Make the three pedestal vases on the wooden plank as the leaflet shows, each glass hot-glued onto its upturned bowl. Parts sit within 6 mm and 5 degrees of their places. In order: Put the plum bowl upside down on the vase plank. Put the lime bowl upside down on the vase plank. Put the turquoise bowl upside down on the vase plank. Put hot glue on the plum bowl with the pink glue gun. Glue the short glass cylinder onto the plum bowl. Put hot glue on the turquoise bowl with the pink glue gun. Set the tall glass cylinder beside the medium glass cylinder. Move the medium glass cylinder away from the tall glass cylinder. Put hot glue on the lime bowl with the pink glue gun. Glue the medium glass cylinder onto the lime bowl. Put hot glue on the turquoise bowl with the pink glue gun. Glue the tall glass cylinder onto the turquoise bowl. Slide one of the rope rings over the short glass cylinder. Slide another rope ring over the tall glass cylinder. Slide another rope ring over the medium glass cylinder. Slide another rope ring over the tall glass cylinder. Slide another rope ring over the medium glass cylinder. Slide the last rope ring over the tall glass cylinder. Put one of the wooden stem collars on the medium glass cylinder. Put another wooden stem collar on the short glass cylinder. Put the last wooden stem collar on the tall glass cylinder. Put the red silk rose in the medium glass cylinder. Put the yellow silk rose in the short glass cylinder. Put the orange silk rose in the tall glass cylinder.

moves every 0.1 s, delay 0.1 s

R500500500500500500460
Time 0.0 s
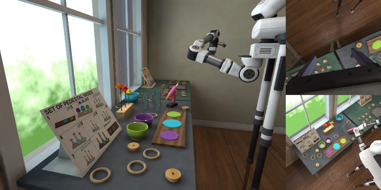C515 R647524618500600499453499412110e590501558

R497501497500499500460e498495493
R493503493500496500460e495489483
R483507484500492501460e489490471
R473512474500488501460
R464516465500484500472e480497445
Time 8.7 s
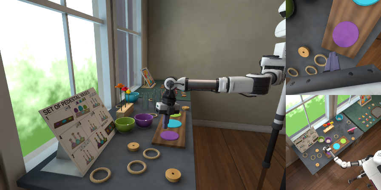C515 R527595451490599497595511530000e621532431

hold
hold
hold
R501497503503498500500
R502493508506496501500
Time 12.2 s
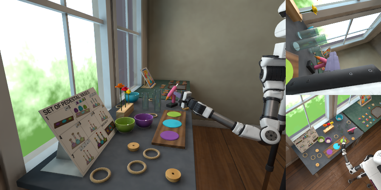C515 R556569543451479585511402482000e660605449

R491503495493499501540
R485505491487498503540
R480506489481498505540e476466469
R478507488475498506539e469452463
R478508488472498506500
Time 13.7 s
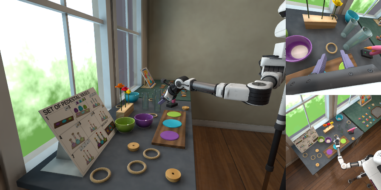C515 R528581524457569558541457581045e623542429

R481505486473514499500
R481504487474515498500
R481503488474515497500
R481502489474516495500
R482503490475517494500
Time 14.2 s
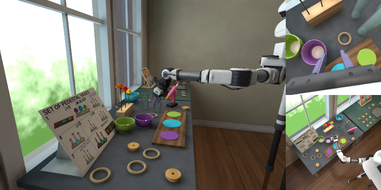C515 R518583517472592529562494578045e609527445

R484505491477517493500
R488509492479515492500
R492511494482513493500
R495510496487510495500
R497507497492506496500
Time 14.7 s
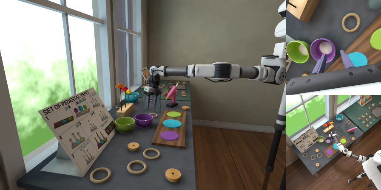C515 R512587513489599499582510557045e599523470

R499504498
hold
hold
hold
hold
R501504499
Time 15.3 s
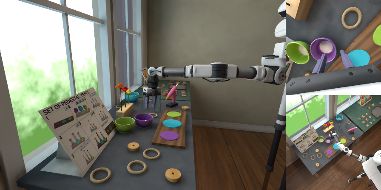C515 R511588512491599494584510554045e597524475

R502508498
R502516497
R502521497
R502526498
R501528499
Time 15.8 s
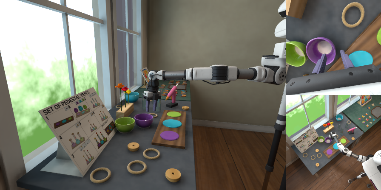C515 R512595511491599494584510554045e598526474

R500527499
R500522500
R500515500
R500509500
hold
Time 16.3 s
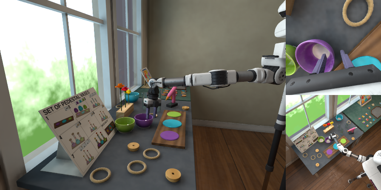C515 R512607511491599495584510554045e597532474

R500502500
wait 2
R500499500500501500460
R500499500500501500460
R500500500500500500460
hold
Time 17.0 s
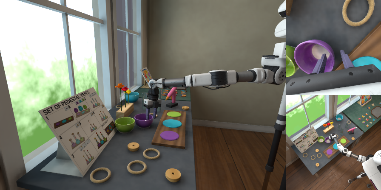C515 R512607511491599495584510553045e597533474

R500500500500500500469
hold
hold
hold
hold
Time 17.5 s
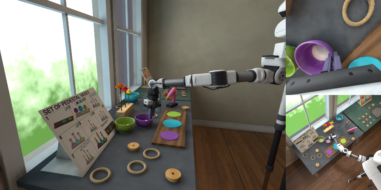C515 R513607511492599495584510553006e597533474

R500496500
R500491500
R500481499500499501500
R500473499501499501500
R501467498506496503500
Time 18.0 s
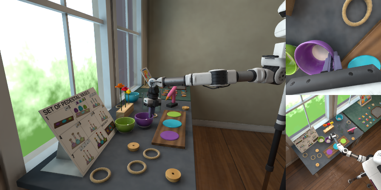C515 R513604511492600495584510554006e598531473

R502466495511493504500
R503468491516489505500
R503471490521487505500
R504475488525485504500
R505478485526485503500
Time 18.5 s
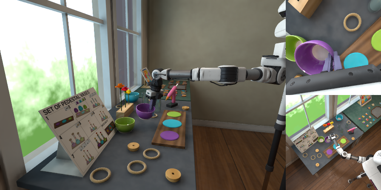C515 R514588508484598515575502567006e603525457

R507484482527485502500
R508489480528486501500
R509494477528487499500
R510496476528488498500
R510498475528489497500
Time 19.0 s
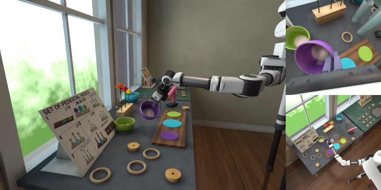C515 R517581499473580554555467577006e618537434

R510498475528490496500
R511497474529491494500
R511496474529492493500
R512494474529494493500
R512492474529496493500
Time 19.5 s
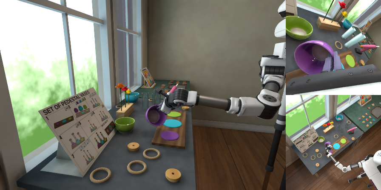C515 R523579486466547582537427557006e632558426

R513491474529497492500
R513489474529497491500
R513488473529496491500
R513488473528494491500
R512489476525493492500
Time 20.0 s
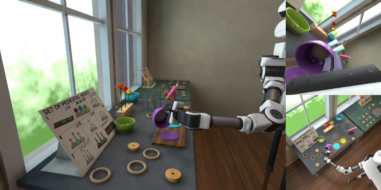C515 R530574473463505593521403514006e641573427

R510489479521492493500
R507491486515494495500
R505494491509496497500
R502497497505498499500
R501498499
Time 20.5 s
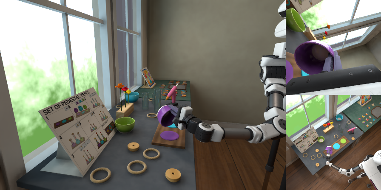C515 R534569463452480585511402484006e651584429

hold
R500499500
hold
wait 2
R499501503
R498504506
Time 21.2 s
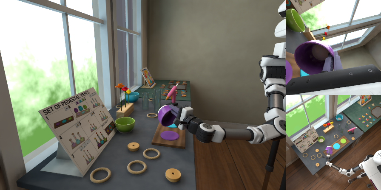C515 R534569463451479585511402482006e652584429

R496509512
R494513516
R493517520
R492518521
R493518519
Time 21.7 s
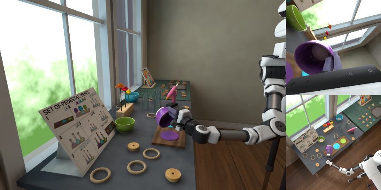C515 R532575469451479585511402482006e650587432

R495516513
R498513507
R500510502
R500507500
R500504500
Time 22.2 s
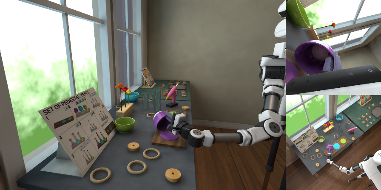C515 R530583475451479585511402482006e648590436

hold
hold
hold
R500501501500500500509
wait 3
R500502499500500499500
R501503498
